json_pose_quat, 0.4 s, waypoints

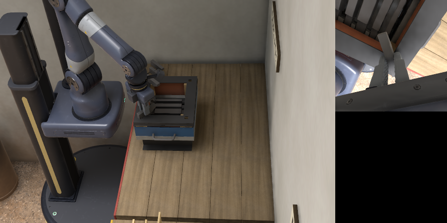R 317 -153 193, 4 4 -100, 72 -70 0, 14. Base. Camera 641 -1453 1465, -13 71 -69, 99 10 -8
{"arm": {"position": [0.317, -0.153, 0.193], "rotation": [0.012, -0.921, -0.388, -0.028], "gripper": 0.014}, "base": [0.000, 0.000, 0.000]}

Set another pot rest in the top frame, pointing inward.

{"arm": {"position": [0.317, -0.154, 0.193], "rotation": [0.013, -0.921, -0.388, -0.029], "gripper": 0.024}}
